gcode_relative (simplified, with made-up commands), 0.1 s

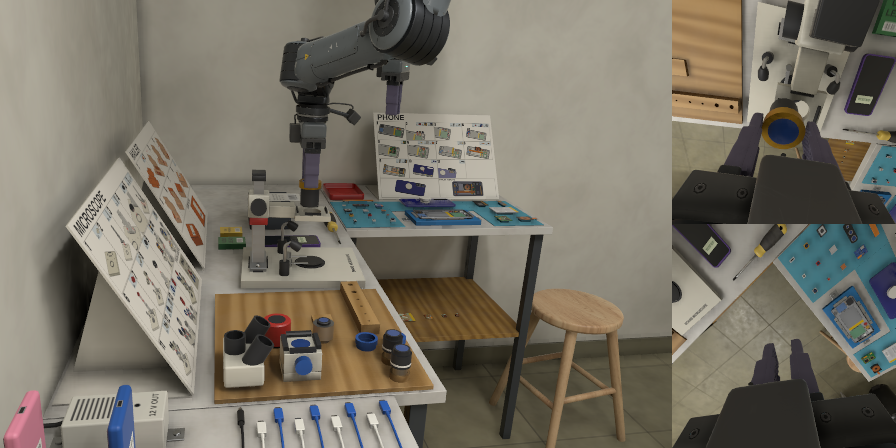R 300 -300 335, 0 0 -100, 0 -100 0, 17. L 382 50 219, 0 0 -100, 45 -89 0, 47. Base. Camera -65 1187 515, 30 -90 -31, -94 -33 5

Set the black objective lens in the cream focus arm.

T2 G91 G1 X1.2 Y-6.3 Z-5.0 A0.0 B0.0 C0.0 S36.9
